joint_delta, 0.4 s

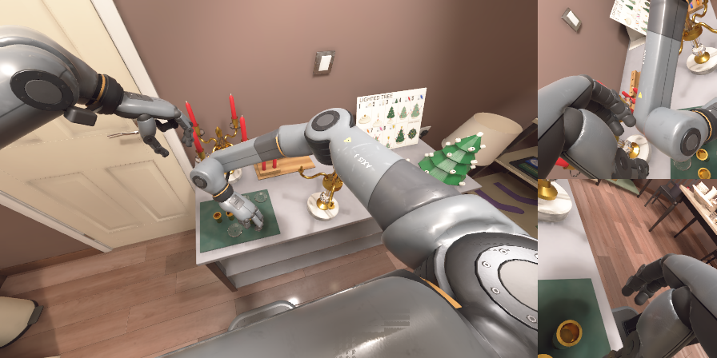R joints 84 23 -102 70 -72 97 16, 429 -31 114, -1 -2 -100, -72 -69 2, 71, tips 17 3 123, 28 90 125, 6 90 124, -13 40 67. L joints 62 75 -38 125 99 -68 4, 509 102 410, 2 -1 -100, -48 88 -1, 39, tips 17 -19 124, 26 -75 125, 6 -75 125, -13 -40 67. Torso joints 716. Base. Head -16 50. Camera 125 -21 686, 62 -18 -77, -27 -96 0

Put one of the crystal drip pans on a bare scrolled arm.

R503340480353451509371500t500500500i500500500m500500500r500500500 L501498499500499500501501t500500500i500500500m500500500r500500500 B500500500 E500500
